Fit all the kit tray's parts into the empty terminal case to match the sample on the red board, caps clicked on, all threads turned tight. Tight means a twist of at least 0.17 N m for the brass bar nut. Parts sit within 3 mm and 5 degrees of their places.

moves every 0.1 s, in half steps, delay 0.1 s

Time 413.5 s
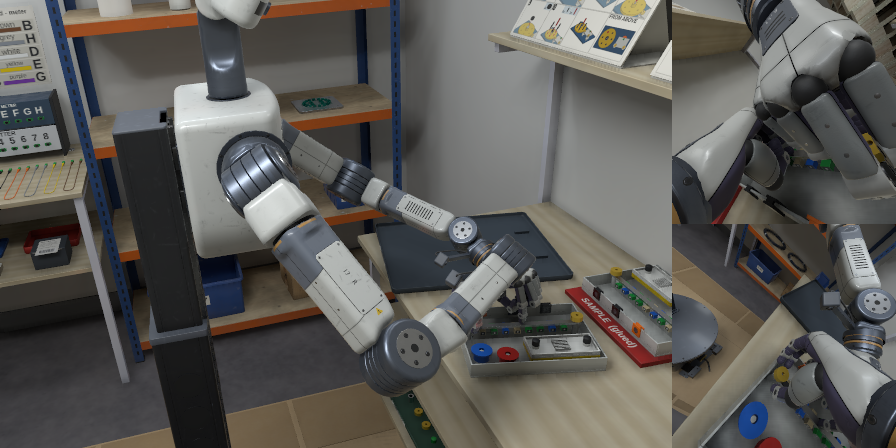C526 R553693518500600500467500595033t515523624i524571625m506571626r490540566l479539559e511651436 L582695519529586457452552571000t521456581i519457622m506457575r490460566l478462560e497650608

Li500508496
Li500508496
R507504501 Li502507496
hold
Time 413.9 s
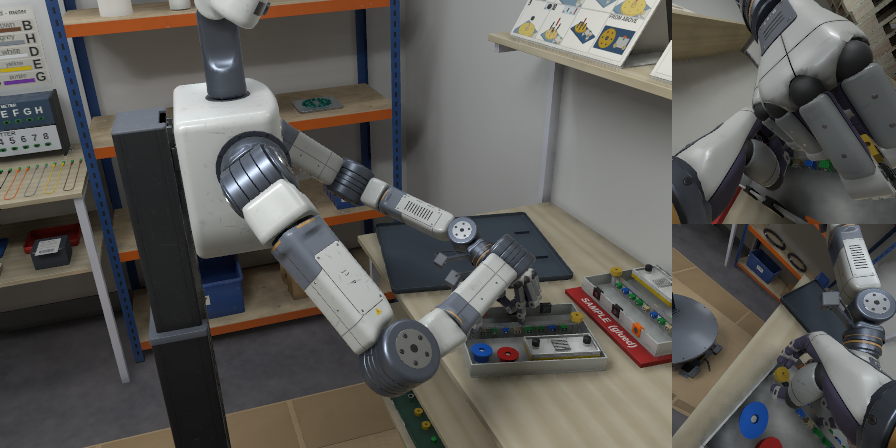C526 R553693518500600500468500595033t515523624i524571625m506571626r490540566l479539559e511651436 L582695518529586457452552571000t521456581i518459622m506457575r490460566l478462560e497650608

R507504501
hold
hold
Rt500506500i500495500m500493499
Rt500512500i500488500m500487499
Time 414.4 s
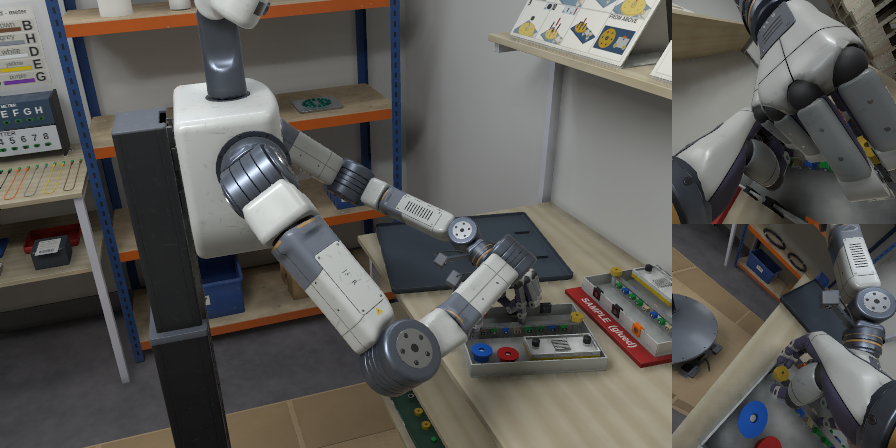C526 R554694518500600500467500595032t515523624i524570625m506571626r490540566l479539559e511651436 L582695518529586457452552571000t521456581i518459622m506457575r490460566l478462560e497650608

Rm500487500
Rt500501500i500499500m500500499 Li502508496
Rt501505497i499501498m499498497r500500498l500500499
Rt502514495i499497498m499495496r500500497l500500497
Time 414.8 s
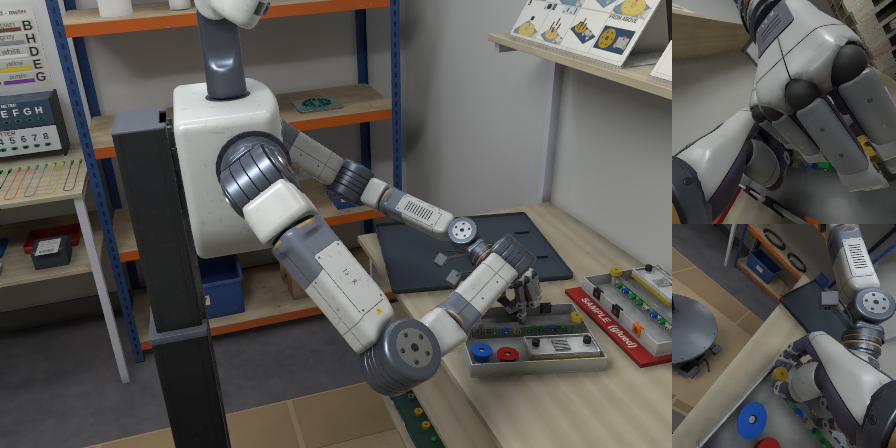C526 R554693518500600500467500595020t515529625i524563626m507564626r490540566l479539559e511651437 L582695518529586457452552571000t521456581i518458622m506457575r490460566l478462560e497650607

Rt502518493i499493497m499491496
Rt502515495i499492498r500500497l501500497
Rt501516495i498490497m500489496r500500497l501501498
Rt501510498i499494499m500493498l501501498 Li502507497
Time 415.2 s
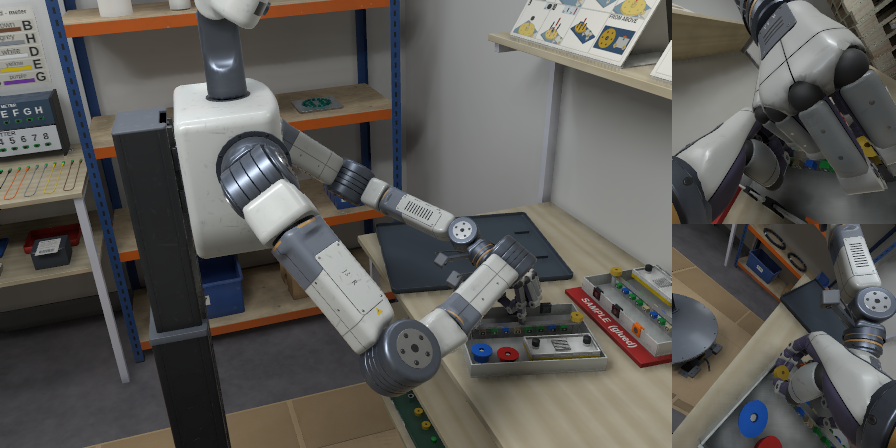C526 R554694518500600500467500595016t515533623i524564625m505564625r490540563l479539556e511651436 L582695518529586457452552571000t521456581i518459622m506457575r490460566l478462560e497650608

Rr500500497l500500498
R504502500500508500500t501511497l500500498
R504502500501518502500r500501497l500500498 Li502507496
R504502500501530502500
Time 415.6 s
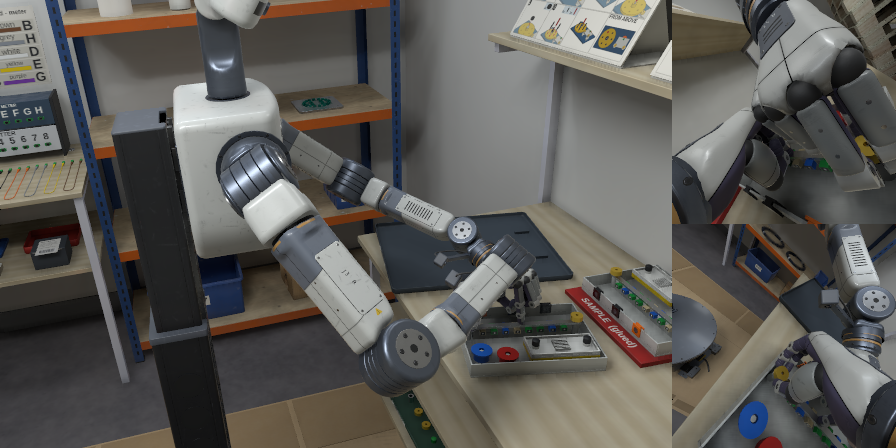C526 R554694518500600500471500596017t515532624i524563625m505563625r490540559l479540553e511651436 L582695518529586457452552571000t521457581i518459622m506457575r490460566l478462560e497650608

R504502500500538500500r500501498l500501498
R504502500500544500500 Li501506497
R503502501500546500500r499501498
R504502500500546500500
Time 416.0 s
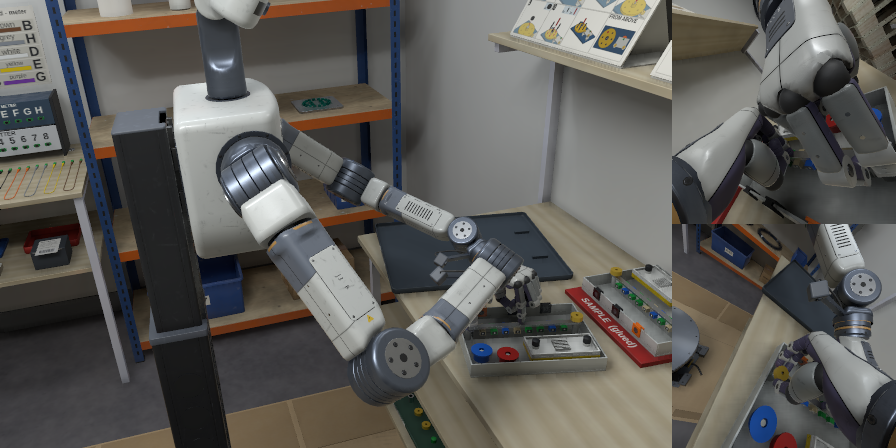C526 R553694518500600500500500600016t515532624i524563625m505563625r490541557l479541551e505652432 L582695519529586457452552571000t521456581i520458622m506457575r490460566l478462560e497650608

R504502500500546500500
R504502500500546500500m501494498r500502499l500501500 Li499505497
R504502500500546500500t501513496i498494498 Li499506497
R504502500500548500500t502511496 Li499504498
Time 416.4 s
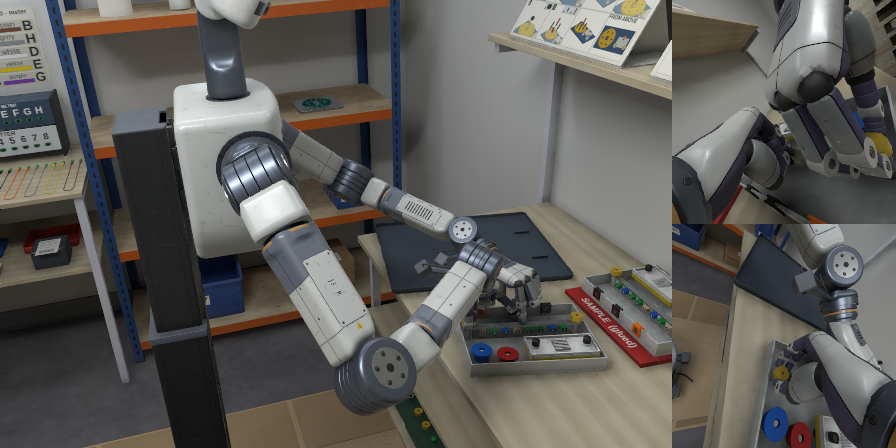C526 R553694518500600500527500596016t514532624i524563625m506563625r490543556l478541551e501654430 L582695519529586457452552571000t521456581i519458622m506457575r490460566l478462560e497650608

R504502500500548500500 Li500506497
R504502500500546500500i499494498
R503502501500546500500
R503502501498546501500t505513496
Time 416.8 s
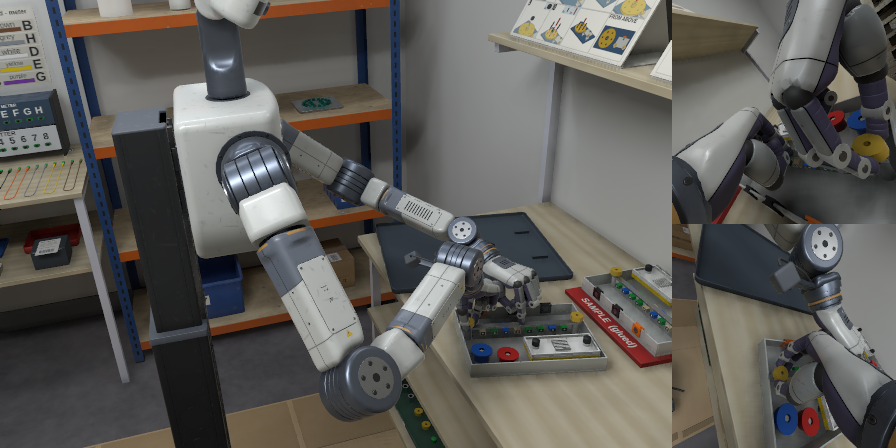C526 R553694518500600501556499583017t512531623i523563625m507563625r490543556l478542551e496657430 L582695518529586457452552571000t521456581i518458622m506457575r490460566l478462560e497650608

R503502501498546501500t506515496i499493498m499493497
R503502501500546500500t506517495i499492498m499492497 L501526506
R503502501500546500500t507518494i498491497m499491496 Li501505498
R503502501501546502500t507519494i498490497m499490496
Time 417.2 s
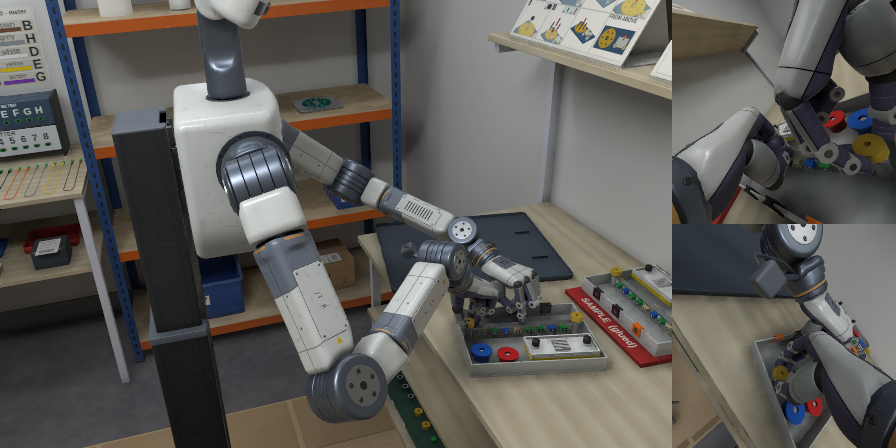C526 R553694518500600501579499562016t512532623i524563625m506563625r490543556l478542551e491663434 L582695518529586457452552571000t521456581i518458622m506457575r490460566l478462560e497650608

R503502501499544503500 Li500504498
R503502501498534501500 Li500503498
R503502501498524501500t509519494 Li500503498
R504502500498518501500 Li499501499
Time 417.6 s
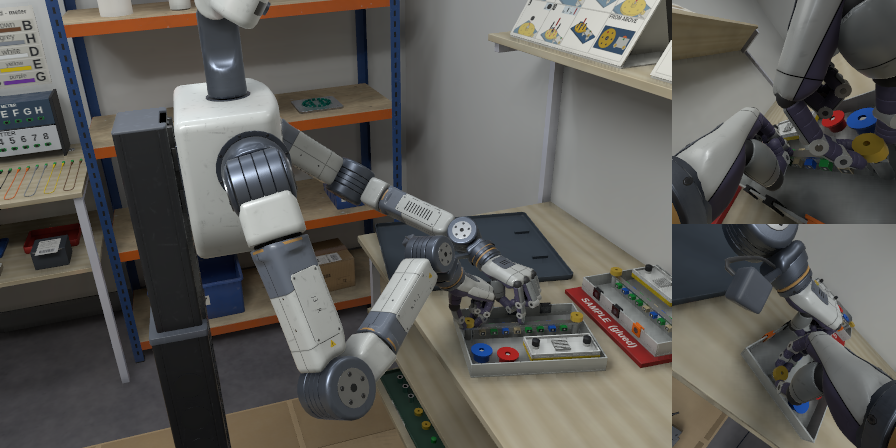C526 R553694518500600500592500539016t511532623i524562625m506563625r490543556l478542551e486668441 L582695519529586457452552571000t521456581i518458622m506457575r490460566l478462560e497649608

R504502500500516500500
R503502501500516500500t510519494m500489496
R503502501500516500500
R504502500498516501500t511519494 Li499502499
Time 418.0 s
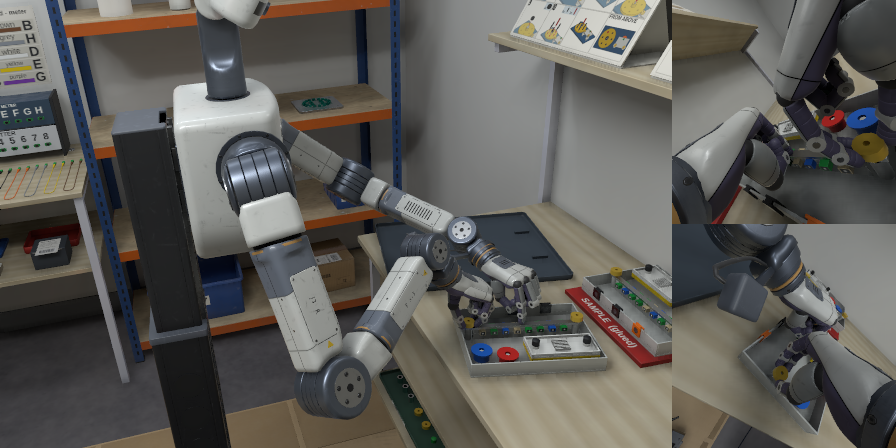C526 R553694518500600501596499529015t511532623i524562625m506563625r490543556l478542551e485670444 L582695519529586457452552571000t521456581i518457622m506457575r490460566l478462560e497649608

R503502501499516503500 Li499503499
R503502501499516503500t512520493
R504502500500496500500 Li500503498
Li500503498
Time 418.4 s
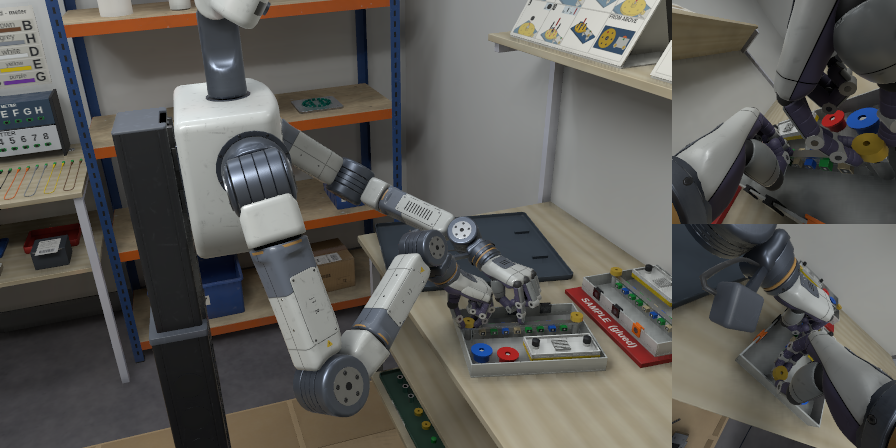C526 R553694518500600500598500520016t511532623i524562625m507563625r490543556l478542551e484672448 L582695519528586457452552571000t521456581i518458622m506457575r490460566l478462560e497649608

hold
hold
Rt512520493i497489496
R503502501500508500500 Li500504498
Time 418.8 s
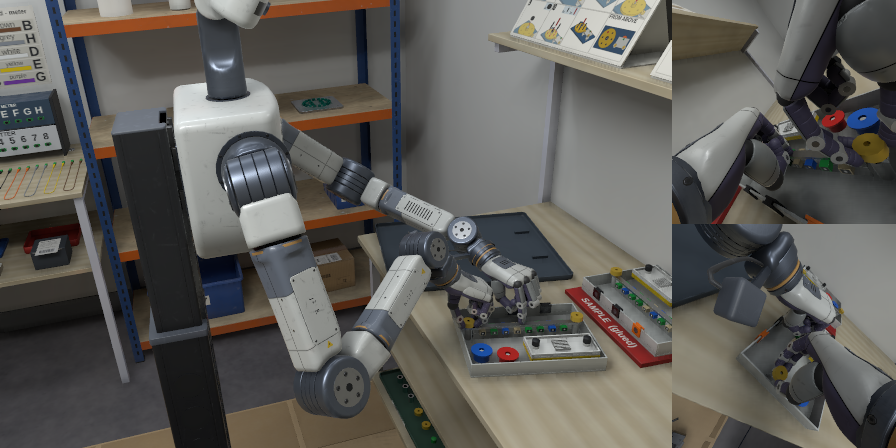C526 R553694518501600500597499525016t512532624i524562625m507563625r490543556l478542551e484671446 L582695519529586457452552571000t521456581i518457622m506457575r490460566l478462560e497649608

R503502503501524502500
R502502506501530502500 Li501505498
R502502506499522503500t514521492
Li501506497
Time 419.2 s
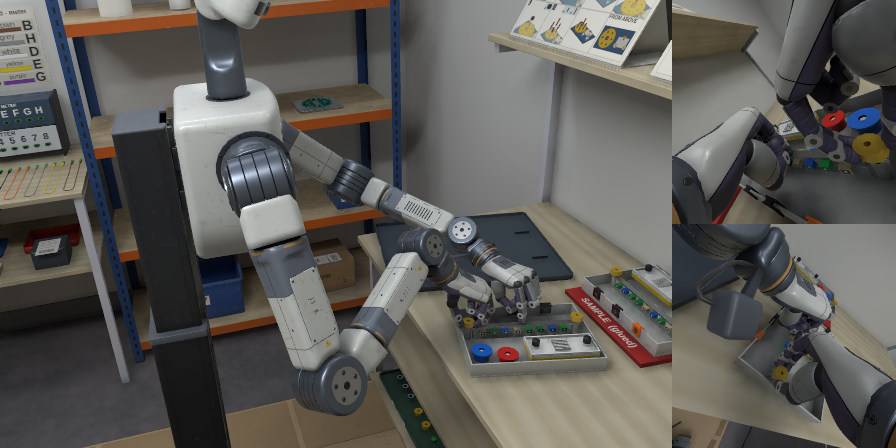C526 R553694518500600501599500512016t517532624i523562625m507563626r490543556l478542551e483673450 L582695518529586457452552571000t521456581i518458622m506457575r490460566l478462560e497649608

Rt504519493i499491497m499488495
Li501507497
R504502498500502500500
R504502500500516500500t501518493 Li501507497
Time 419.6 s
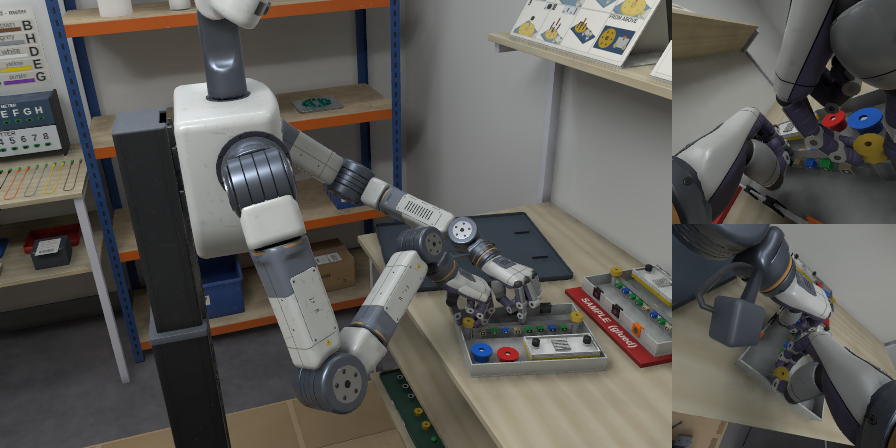C526 R553694518500600500599500510015t520532624i523561625m506564626r490543556l478542551e483673452 L583695519529586457452552571000t521456581i520458622m506457575r490460566l478462560e497649608

R504502500500530500500 Li499509495
R503502501500528500500 Li499508496
hold
Li501505497
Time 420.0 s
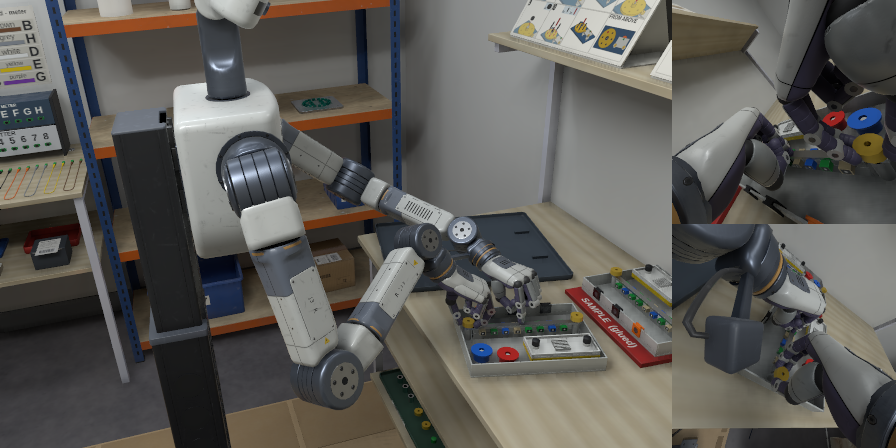C526 R553694519500600500600500496016t517532624i523561625m506564626r490543556l478542551e482675457 L582695518529586457452552571000t521456581i518459622m506457575r490460566l478462560e497649608

hold
Rt503519494i498493498 Li500504498
R504502498501504502500
R504502498501512502500
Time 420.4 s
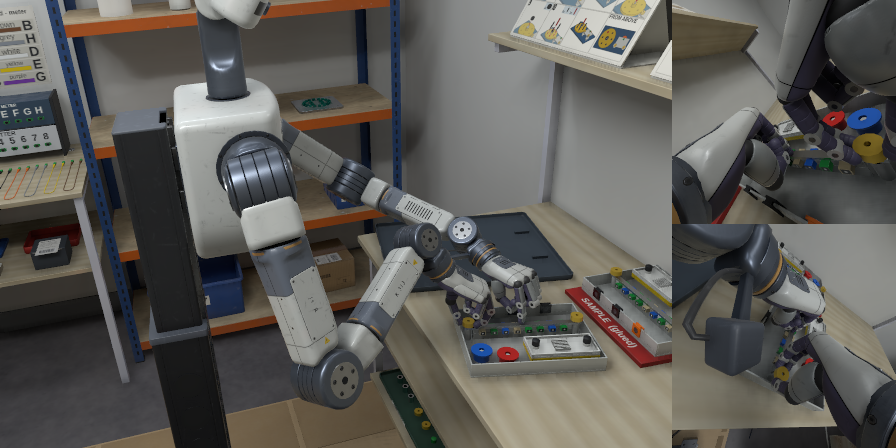C526 R553694519500600500600500496016t517532624i523561625m506564626r490543556l478542551e482675457 L582695518529586457452552571000t521456581i518458622m506457575r490460566l478462560e497649608

R504504498500520500500
R504504498500522500500 Li500504498
R504504498498520501500
Li500503498
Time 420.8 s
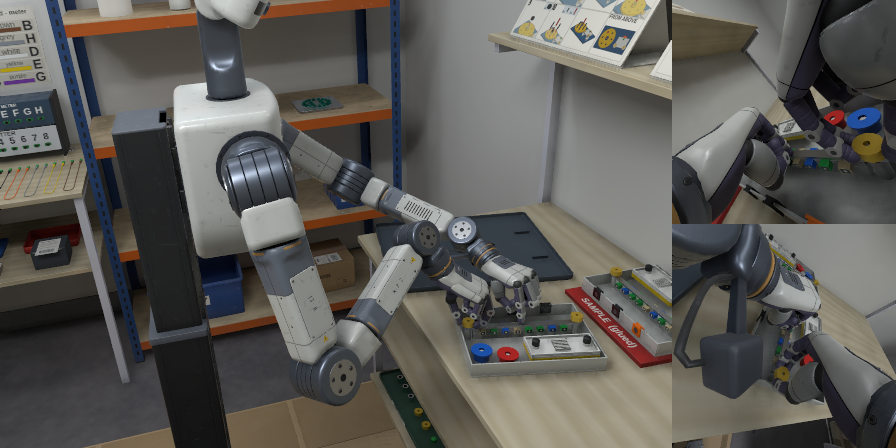C526 R553694519500600501599500484016t516532624i523561625m506564626r490543556l478542551e482676460 L582695519529586457452552571000t521456581i518458622m506457575r490460566l478462560e497649608

Rt504519493m500486494
hold
hold
R503502497501518502500 Li500504498
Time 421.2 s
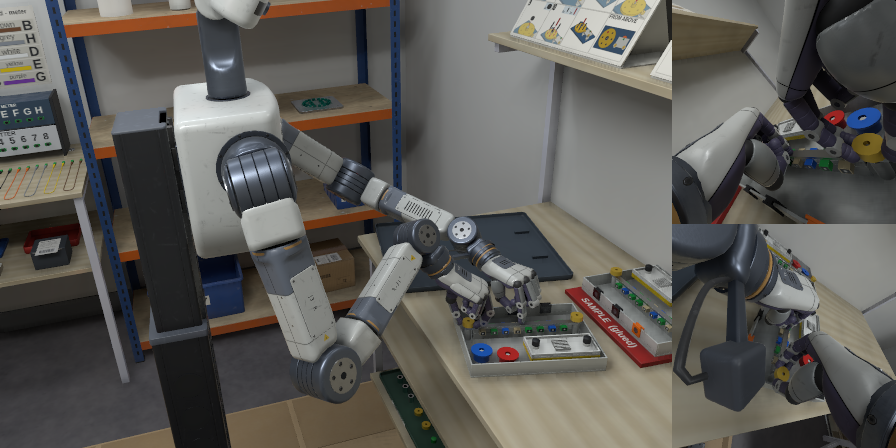C526 R553694519500600500598500481016t515532624i523561625m507564626r490543556l478542551e482676462 L582695519529586457452552571000t521456581i518457622m506457575r490460566l478462560e497649608

R503502497501530502500
R504504498500528500500 Li500505498
Li501505498
Rt500517494i499495498m498485493 Li501506497
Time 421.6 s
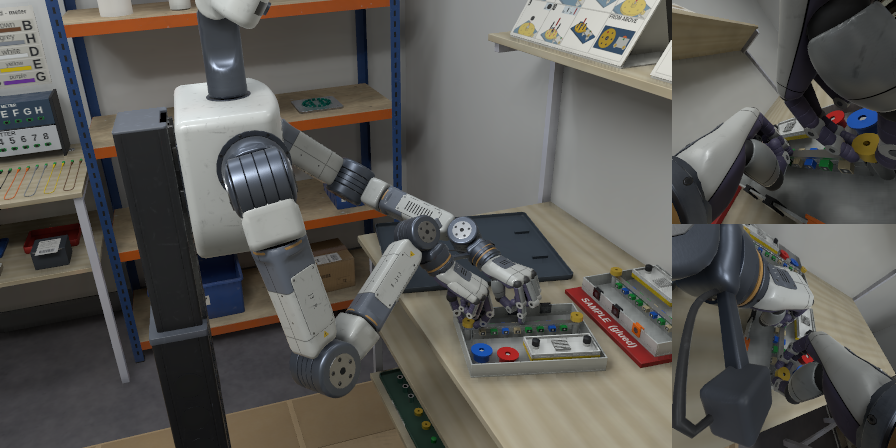C526 R554694519500600500595500468014t518534623i523560625m507565626r490543556l478542551e481677467 L582695519528586457452552571000t521456581i518458622m506457575r490460566l478462560e497649608

hold
hold
R504502498500500500500
Li501506497
hold
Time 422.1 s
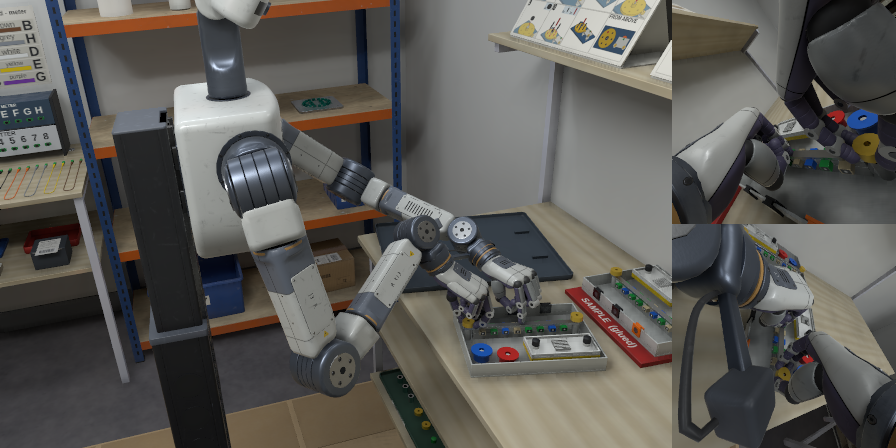C526 R554694519501600501595499467013t517534623i523559624m505564625r490543556l478542551e481677467 L582695518529586457452552571000t521456581i518458622m506457575r490460566l478462560e497649608

Rt499517495m500485494
R504502500 Li501507497
hold
Li501507496
Rt499518493 Li500510495
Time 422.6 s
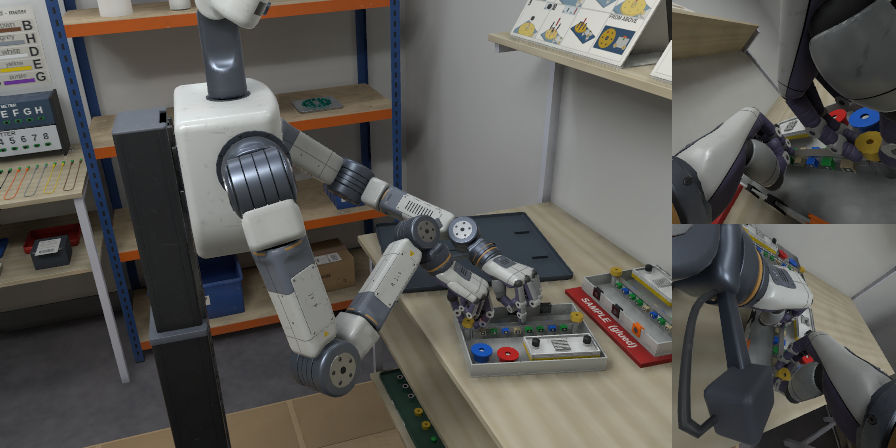C526 R554694520501600500594499467013t516533624i523558624m506564626r490543556l478542551e481677467 L583695519529586457452552571000t521456581i521457623m506457575r490460566l478462560e497649608

Rt499513496i500498500m500489496 Li500508496
R502504495501498502500t500504499i500499500m500497499 Li501509496
R501504493499496503500t500498500i500501500m500501500 Li501506497
R501504493t500496500i500503500m500503500 Li502506497
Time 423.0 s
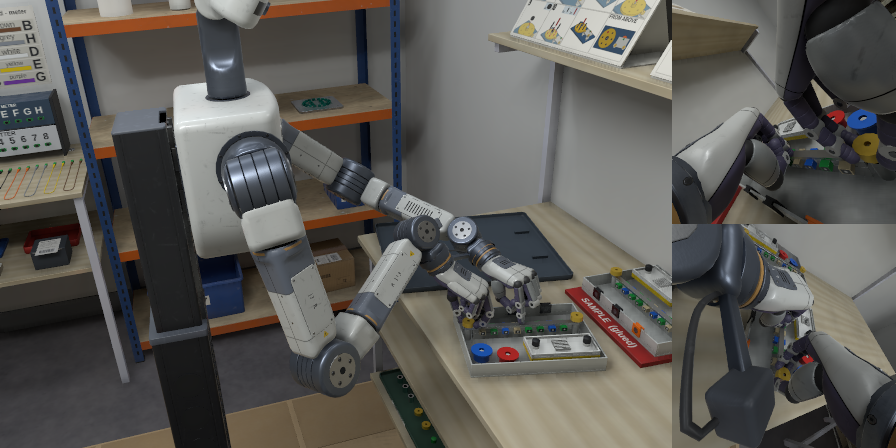C526 R554693519500600501595500468015t517533624i523559625m506565626r490543556l478542551e481677467 L582695519529586457452552571000t521457581i518459622m506457575r490460566l478462560e497649608

R501504493498494501500t499494500i500505500m500505500r500500501 Li502507496
R502504495500480500500t498491500i500509500m500506499r500499502l500500503 Li501506497
R503504497500464500500t499493500i499510500m500504499r500498506l501498505 Li500504498
R504502498501446502500t499496500i500508500m501501499r500499504l500499503 L500528504i500503498
